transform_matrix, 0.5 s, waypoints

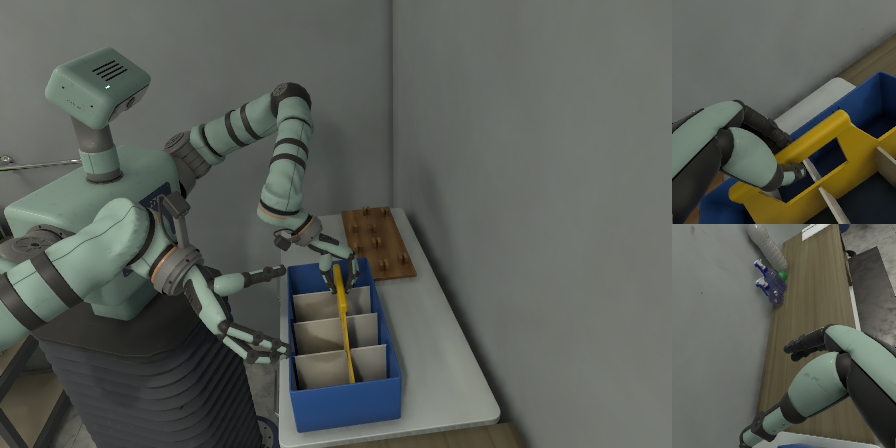R 536 -284 366, 83 49 -28, 32 -81 -49, 81, tips 13 -10 103, 18 89 104, 3 90 105. L 518 -2 172, 10 -24 -97, -93 -37 0, 9, tips 12 -27 104, 17 -49 105, 3 -49 105. Base. Camera 736 -641 715, -28 82 -51, 96 28 -7
right matrix: 0.465 0.316 0.827 0.536 -0.314 -0.814 0.488 -0.284 0.828 -0.487 -0.279 0.366; gripper: 0.081; thumb: 0.013 -0.010 0.103; index: 0.018 0.089 0.104; middle: 0.003 0.090 0.105
left matrix: 0.355 -0.930 0.096 0.518 -0.899 -0.368 -0.239 -0.002 0.258 -0.001 -0.966 0.172; gripper: 0.009; thumb: 0.012 -0.027 0.104; index: 0.017 -0.049 0.105; middle: 0.003 -0.049 0.105
base: 0.000 0.000 0.000

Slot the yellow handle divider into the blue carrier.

right matrix: 0.465 0.316 0.827 0.536 -0.313 -0.815 0.488 -0.283 0.828 -0.486 -0.280 0.366
left matrix: 0.356 -0.930 0.095 0.518 -0.898 -0.369 -0.239 -0.001 0.257 0.000 -0.966 0.171; gripper: 0.015; thumb: 0.013 -0.023 0.104; index: 0.018 -0.052 0.105; middle: 0.003 -0.052 0.105
